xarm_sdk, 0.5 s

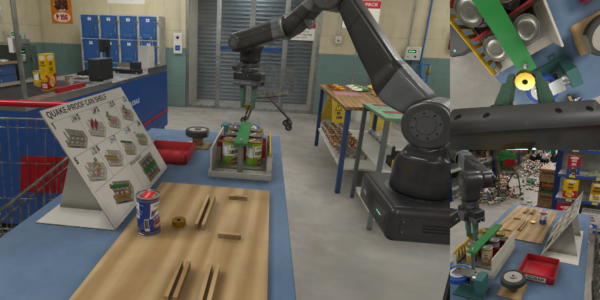R 534 -427 191, 0 1 -100, 90 -43 0, 31. Base. Camera 487 913 419, 9 -95 -29, -99 -11 4
arm.set_servo_cartesian([534.5, -426.9, 190.9, -179.8, -0.4, 64.2])
arm.set_gripper_position(237)
base.move(0.0, 0.0, 0.0)

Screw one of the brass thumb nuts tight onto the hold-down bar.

arm.set_servo_cartesian([534.2, -426.8, 188.5, -179.9, 0.0, 63.9])
arm.set_gripper_position(0)
base.move(-0.1, -0.2, 0.0)
